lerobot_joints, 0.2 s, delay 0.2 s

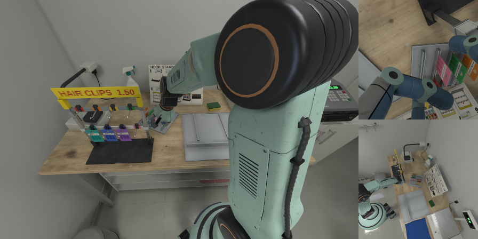R joints 4 9 115 16 36 -22, 469 11 187, 26 15 -96, 96 9 27, 66, tips 0 29 103, 40 24 147, -42 24 146. Torso joints 303. Base. Camera 40 167 678, 60 -37 -71, -52 -85 0
{"j1.pos": 3.6, "j2.pos": 9.1, "j3.pos": 115.4, "j4.pos": 16.5, "j5.pos": 36.2, "j6.pos": -21.9, "grip.pos": 47, "thumb_x.pos": 0.0, "thumb_y.pos": 28.6, "thumb_z.pos": 102.6, "index_x.pos": 40.4, "index_y.pos": 23.7, "index_z.pos": 146.7, "middle_x.pos": -41.8, "middle_y.pos": 24.2, "middle_z.pos": 146.4, "t1.pos": 302.5, "forward.pos": 0.0, "left.pos": 0.0, "turn_left.pos": 0.0}

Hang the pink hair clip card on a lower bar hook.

{"j1.pos": 10.5, "j2.pos": 19.6, "j3.pos": 107.3, "j4.pos": 34.0, "j5.pos": 32.6, "j6.pos": -56.1, "grip.pos": 47, "thumb_x.pos": 0.0, "thumb_y.pos": 28.5, "thumb_z.pos": 102.6, "index_x.pos": 40.7, "index_y.pos": 23.9, "index_z.pos": 146.7, "middle_x.pos": -42.0, "middle_y.pos": 24.4, "middle_z.pos": 146.4, "t1.pos": 302.5, "forward.pos": 0.0, "left.pos": 0.0, "turn_left.pos": 0.0}
